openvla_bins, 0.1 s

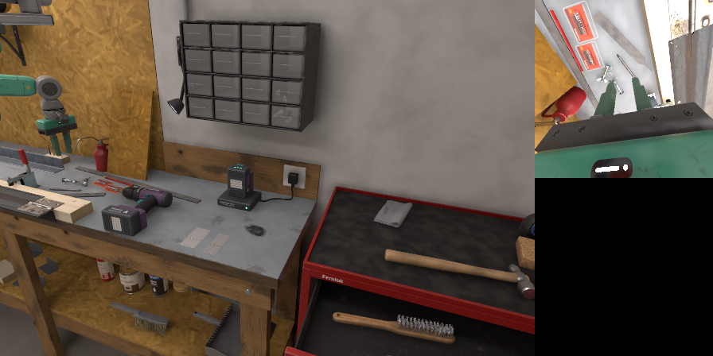R -732 -98 1193, -3 91 41, -47 35 -81, 30. Base. Camera 585, 2 -91 -41

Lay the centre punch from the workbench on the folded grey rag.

124 142 135 128 115 122 69 128 128 128
